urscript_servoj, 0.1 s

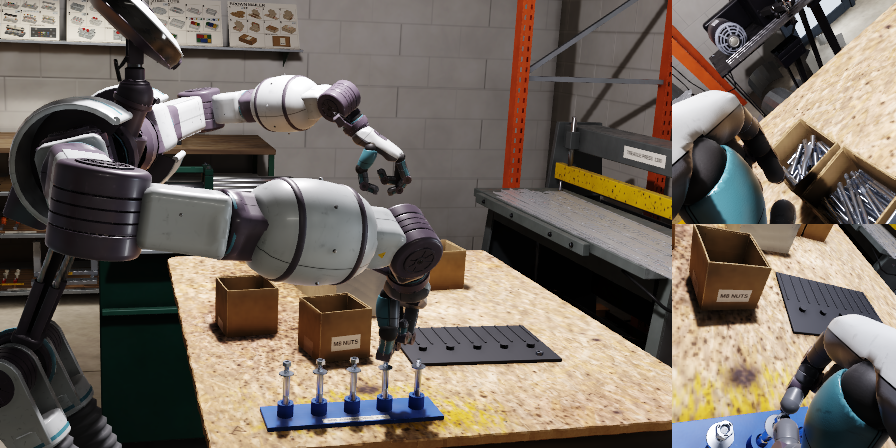R joints 125 75 -112 106 120 -60 -48, 591 -364 96, -12 -1 -99, 34 94 -6, 0, tips 24 43 134, 27 70 135, 9 55 83. L joints 128 84 -98 122 73 -68 41, 617 423 221, 0 0 -100, -100 0 0, 8, tips 24 -38 133, 26 -79 136, 9 -54 93. Torso joints 497. Base. Camera 481 -1726 615, 1 98 -21, 100 0 4
servoj([2.1814, 1.3144, -1.9622, 1.8580, 2.1012, -1.0489, -0.8292]) # right
rq_move(255) # right
set_thumb([0.024, 0.043, 0.134]) # right
set_index([0.027, 0.070, 0.135]) # right
set_middle([0.009, 0.055, 0.083]) # right
servoj([2.2349, 1.4727, -1.7091, 2.1278, 1.2740, -1.1867, 0.7164]) # left
rq_move(238) # left
set_thumb([0.024, -0.038, 0.133]) # left
set_index([0.026, -0.079, 0.136]) # left
set_middle([0.009, -0.054, 0.093]) # left
set_torso([0.497])
set_base([0.000, 0.000, 0.0000])

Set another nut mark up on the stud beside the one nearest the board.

servoj([2.1847, 1.3141, -1.9569, 1.8576, 2.1027, -1.0562, -0.8259]) # right
set_thumb([0.025, 0.045, 0.133]) # right
set_index([0.027, 0.068, 0.134]) # right
set_middle([0.009, 0.054, 0.084]) # right
rq_move(239) # left
set_middle([0.009, -0.054, 0.092]) # left
set_base([0.000, 0.000, 0.0002])
